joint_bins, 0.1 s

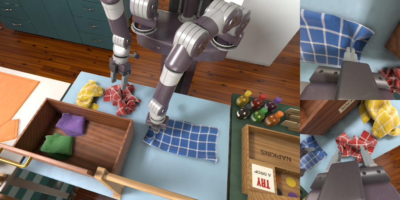R joints 13 16 37 136 0 -29 13, 317 -247 956, 33 -8 -94, -42 -91 -8, 60. L joints -29 63 17 79 -3 21 31, 444 -18 824, 1 2 -100, 0 -100 -2, 2. Torso joints 796. Base. Camera 810 39 1657, -53 -14 -84, -27 96 1

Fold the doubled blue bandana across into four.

128 128 128 128 128 128 128 163 126 129 127 126 126 130 132 0 128 128 128 128
